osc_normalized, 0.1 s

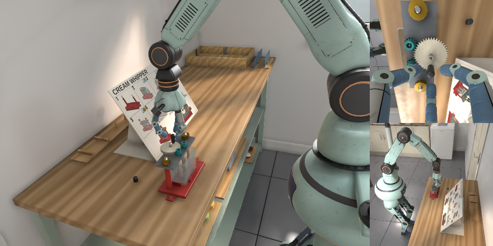R 459 25 974, 1 2 -100, 88 -47 0, 33, tips 0 -26 147, 21 12 146, -20 11 146. Base. Camera 96 679 1421, 38 -79 -49, -91 -40 -7

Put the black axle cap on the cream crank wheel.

[0.021, 0.018, 0.033, 0.000, 0.000, 0.000, 0.31, 0.000, 0.000, 0.000, 0.000, 0.000, 0.000, 0.000, 0.000, 0.000, 0.000, 0.000, 0.000]
